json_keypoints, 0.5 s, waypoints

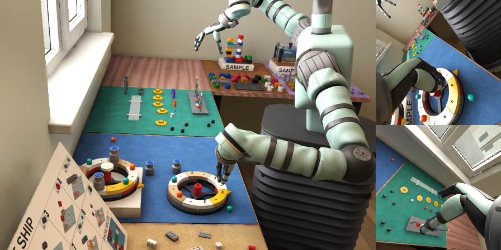R 446 -108 1056, 0 0 -100, 100 0 0, 81, tips 13 -10 103, 18 89 104, 3 90 105. L 260 431 831, 1 0 -100, -34 94 -1, 0, tips 13 -34 104, 18 -45 106, 3 -42 105. Base. Camera 161 1348 1428, 21 -88 -43, -96 -26 8
{"right": {"points": [446.5, -107.5, 1175.9, 395.9, -107.7, 1056.0, 496.5, -107.6, 1055.8], "thumb": [12.6, -10.3, 103.3], "index": [17.8, 89.0, 104.3], "middle": [3.4, 89.6, 105.3]}, "left": {"points": [258.8, 431.5, 950.6, 256.5, 440.6, 830.5, 263.3, 421.8, 830.6], "thumb": [12.7, -34.2, 103.5], "index": [17.8, -44.8, 105.5], "middle": [3.2, -42.4, 104.7]}, "base": [0.0, 0.0, 0.000]}

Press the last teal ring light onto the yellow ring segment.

{"right": {"points": [446.9, -107.5, 1175.8, 396.3, -107.6, 1055.9, 496.9, -107.5, 1055.6]}, "left": {"points": [256.1, 431.8, 933.9, 253.3, 440.8, 813.9, 260.1, 422.0, 814.0], "thumb": [13.6, -42.8, 101.7], "index": [16.9, -36.6, 103.4], "middle": [3.7, -39.4, 103.9]}, "base": [-0.1, 0.0, 0.000]}
